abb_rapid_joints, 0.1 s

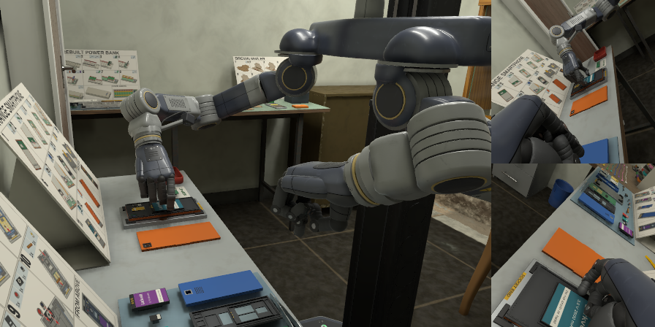R joints 35 67 -76 83 95 -78 -47, 466 -59 19, -9 0 -100, -1 100 1, 34, tips 16 13 108, 16 80 108, 6 44 74, -10 40 65, -21 39 59. L joints 97 71 -71 96 127 -90 -67, 356 332 134, 12 -32 -94, -32 88 -34, 0, tips 21 -44 81, 17 -48 125, 6 -44 75, -10 -40 66, -22 -39 60. Torso joints 467. Base. Camera 611 757 380, -36 -88 -30, -93 36 3
T_ROB_R: MoveAbsJ [35.4,66.6,-75.8,82.6,95.3,-77.9,-47.4], vmax, fine, tool0;
T_ROB_R: g_MoveTo 34.2;
T_ROB_R: Set_thumb [15.6,12.6,108.2];
T_ROB_R: Set_index [15.6,79.8,108.3];
T_ROB_R: Set_middle [6.0,43.8,73.9];
T_ROB_R: Set_ring [-9.6,40.3,65.1];
T_ROB_R: Set_little [-21.4,39.2,58.9];
T_ROB_L: MoveAbsJ [97.0,71.2,-71.4,96.3,126.8,-90.2,-66.6], vmax, fine, tool0;
T_ROB_L: g_MoveTo 0.0;
T_ROB_L: Set_thumb [21.3,-44.1,80.6];
T_ROB_L: Set_index [17.2,-47.8,124.5];
T_ROB_L: Set_middle [6.0,-43.6,74.7];
T_ROB_L: Set_ring [-10.2,-40.2,66.1];
T_ROB_L: Set_little [-22.4,-38.7,60.0];
Set_torso [467.4];
Set_base [0.0,0.0,0.0];

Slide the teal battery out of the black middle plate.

T_ROB_R: MoveAbsJ [35.3,66.5,-76.0,82.5,95.1,-77.8,-47.4], vmax, fine, tool0;
T_ROB_R: g_MoveTo 35.2;
T_ROB_R: Set_thumb [15.5,13.5,108.2];
T_ROB_R: Set_index [15.0,83.4,109.2];
T_ROB_R: Set_middle [6.0,43.8,74.0];
T_ROB_R: Set_ring [-9.6,40.5,65.4];
T_ROB_R: Set_little [-21.2,39.3,58.9];
T_ROB_L: MoveAbsJ [96.9,71.2,-71.4,96.2,126.9,-90.2,-66.6], vmax, fine, tool0;
T_ROB_L: Set_thumb [21.3,-44.0,80.5];
T_ROB_L: Set_index [16.8,-48.6,125.0];
T_ROB_L: Set_middle [6.0,-43.5,74.6];
T_ROB_L: Set_ring [-10.3,-39.5,66.5];
T_ROB_L: Set_little [-22.6,-38.1,60.4];
